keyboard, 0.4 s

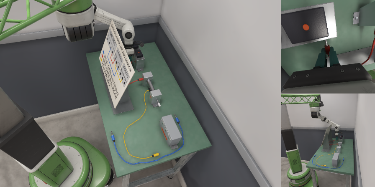R -7 979 962, 4 99 -13, 32 -14 -94, 14. Base. Camera 1051, 6 81 58, 100 -8 0

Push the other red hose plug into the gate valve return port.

> d10 f1 w4 x14
